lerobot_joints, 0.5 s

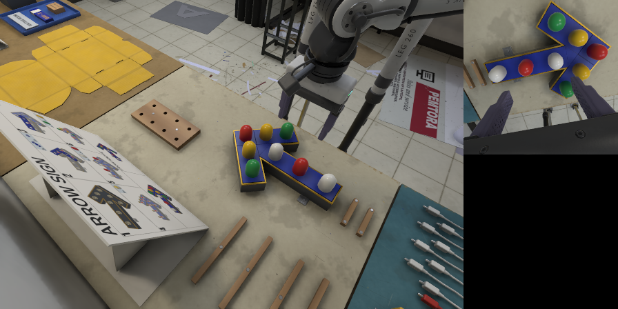R joints -74 108 88 119 73 83 -45, 650 93 182, 0 0 -100, 2 -100 0, 83. Torso joints 647. Base. Camera 1030 203 548, -48 -36 -80, -64 77 4
{"j1.pos": -73.9, "j2.pos": 107.8, "j3.pos": 88.1, "j4.pos": 118.7, "j5.pos": 73.2, "j6.pos": 83.0, "j7.pos": -45.5, "grip.pos": 76, "t1.pos": 646.6, "forward.pos": 0.0, "left.pos": 0.0, "turn_left.pos": 0.0}

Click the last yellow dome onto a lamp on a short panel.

{"j1.pos": -76.1, "j2.pos": 107.8, "j3.pos": 87.7, "j4.pos": 119.1, "j5.pos": 72.9, "j6.pos": 83.4, "j7.pos": -43.7, "grip.pos": 100, "t1.pos": 646.6, "forward.pos": 0.2, "left.pos": 0.0, "turn_left.pos": 0.0}
